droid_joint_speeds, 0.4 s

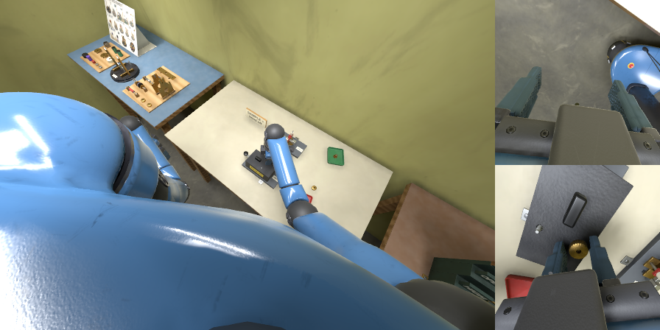R joints -35 24 76 0 -101 -76, 492 72 99, 0 0 -100, 94 35 0, 33. L joints 60 15 95 0 -110 -60, 300 596 123, 0 0 -100, 0 -100 0, 94. Torso joints 801. Base. Camera 87 23 855, 40 16 -90, 38 -93 0

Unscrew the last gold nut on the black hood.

[0.00, 0.00, -0.01, 0.00, 0.01, 2.09, 0.65, 0.00, 0.00, 0.00, 0.00, 0.00, 0.00, 0.00, 0.000, 0.000, 0.000, 0.000]
